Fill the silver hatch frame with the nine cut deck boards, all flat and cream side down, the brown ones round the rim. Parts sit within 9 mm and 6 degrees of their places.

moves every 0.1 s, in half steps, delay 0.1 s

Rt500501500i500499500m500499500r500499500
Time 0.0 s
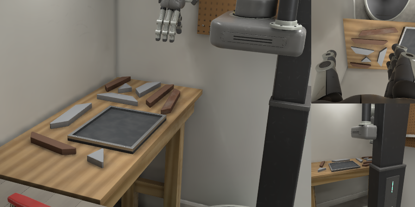C520 R522588703500600500463500407152t500408676i530590678m500590678r470590678e554444647

R501502497t500509500i500491500m500491500r500491500
R500508496t500512500i500488500m500488500r500488500
R501512493500502500500t500511499i500489499m500489499r500489499
R500516491500504500500t500508499i500490499m500490499r500490499
R501520488500506500500t500507500i500489500m500489500r500489500
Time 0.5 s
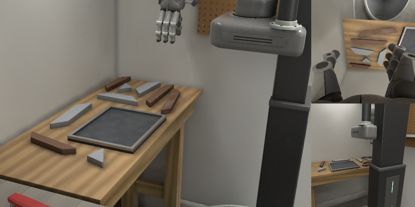C520 R522590702500600500462500407136t500419676i530578678m500578678r470578678e554445647

R500524487500510500500t500506500i500488500m500488500r500488500
R502526486500516500500t500507500i500488500m500488500r500488500
R501528484500524500500t500507500i500488500m500488500r500488500
R500530482500528500500t500508499i500488500m500488500r500488500
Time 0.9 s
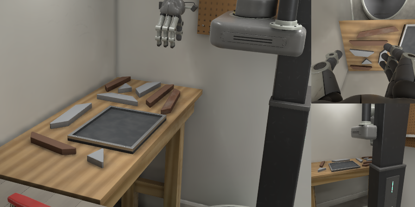C520 R522595699500600500455500411115t500426676i530564678m500564678r470564678e551446649

R501532481500528500500t500509499i500488500m500488500r500488500
R501534479500528500500t500510499i500488500m500488500r500488500
R501532481500530500500t500510500i500488500m500488500r500488500
R501532481500530500500t500511500i500488500m500488500r500488500
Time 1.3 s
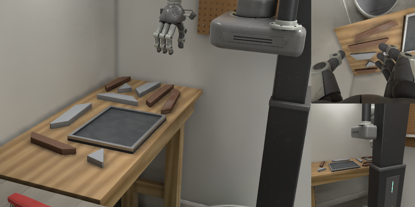C520 R522602695500600500437500423091t500436676i530550678m500550678r470550678e547449650

R501532481500530500500t500511500i500495500m500495500r500495500
R501532479500530500500t500511500i500495500m500495500r500495500
R500532482500528500500t500512500i500497500m500497500r500497500
R501532481500528500500t500512500
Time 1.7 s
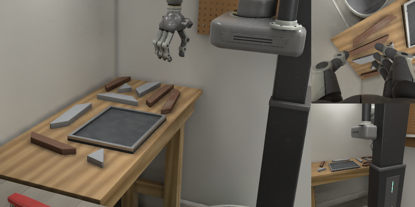C520 R522609691500600500420500440070t500448676i530541678m500541678r470541678e542452651

R501532481501530502500t500503500i500498500m500498500r500498500
R501532481501530502500t500509499i500493499m500493499r500493499
R501532481500530500500t500502500i500499500m500499500r500499500
R500532482500530500500t500510498i500496499m500496499r500496499
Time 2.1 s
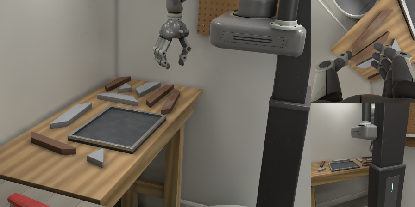C520 R522616687500600500409500459057t500456676i530537678m500537678r470537678e538456653

R499534480500528500500t500501500i500503500m500503500r500503500
R501532481500528500500
R501532481500530500500t500498501
R500532482500530500500
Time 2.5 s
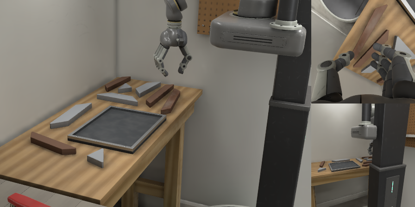C520 R522624683500600500402500481052t500461675i530536678m500536678r470536678e534460656

R500534482500530500500
R501532484500528500500
R502530486500526500500
R502528486500524500500
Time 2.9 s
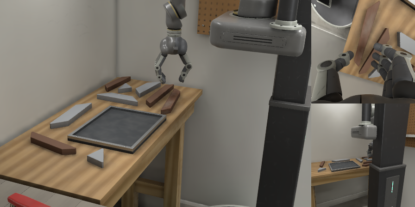C520 R522631679500600500400500504054t500460676i530537678m500537678r470537678e531466659

R500528487501520502500
R501526488501516502500
R502524490500512500500
R500520491500506500500
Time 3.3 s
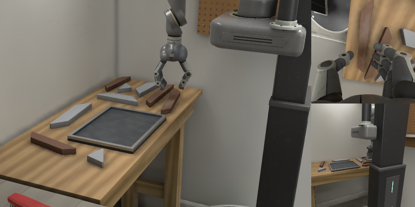C520 R523637676500600500402500520054t500460676i530538678m500538678r470538678e530471663

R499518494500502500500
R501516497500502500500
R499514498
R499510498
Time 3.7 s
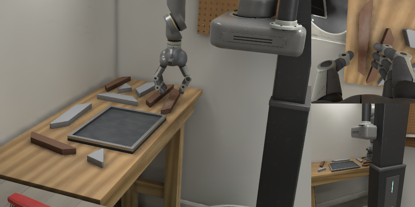C520 R523642675500600500403500523054t500460676i530538678m500538678r470538678e529474665

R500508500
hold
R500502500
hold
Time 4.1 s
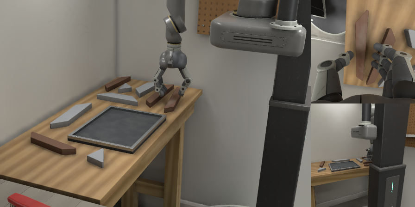C520 R523643675500600500403500523054t500460676i530538678m500538678r470538678e529476666

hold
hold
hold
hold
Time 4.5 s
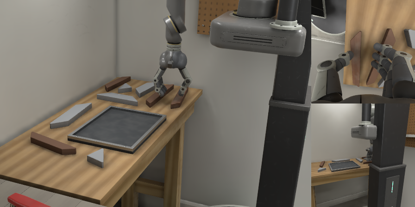C520 R522644675500600500403500523054t500460676i530538678m500538678r470538678e529476666

R512496519
R524494537
R536496556
R542498566
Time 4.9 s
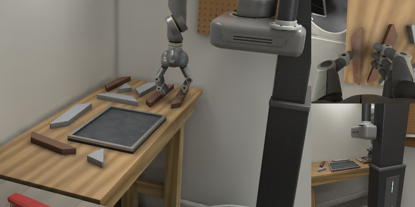C520 R525643679500600500403500523054t500460676i530538678m500538678r470538678e531476668

R538500559
R528500544
R515502524
R504504507
